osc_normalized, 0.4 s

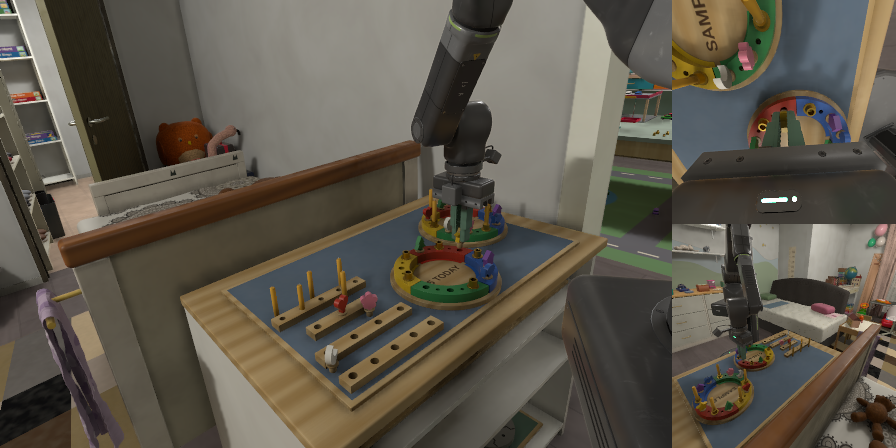R 519 253 73, 0 0 -100, -55 -84 0, 9. Base. Camera -276 232 439, 87 32 -39, 31 -95 -9

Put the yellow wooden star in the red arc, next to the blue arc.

[0.003, -0.004, -0.042, -0.003, 0.003, 0.033, 0.99, 0.000, 0.000, 0.000]
